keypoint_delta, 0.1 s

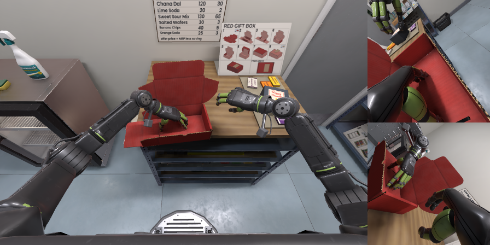R 177 452 447, -23 81 54, -84 -44 30, 47, tips 15 16 124, 23 77 125, 6 78 125, -10 40 66, -21 39 59. L -50 572 419, 2 100 2, -99 3 -15, 96, tips 16 10 123, 21 -105 124, 4 -106 125, -13 -107 121, -28 -104 102. Base. Head 0 52. Camera 1437, 0 78 62, 100 0 0

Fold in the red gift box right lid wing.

R512499508482497503502489511t500500500i500500500m500500500r500500500l500500500 L497517498497497496497502496t502498501i500499500m500503502r500501500l500500500 B500500500
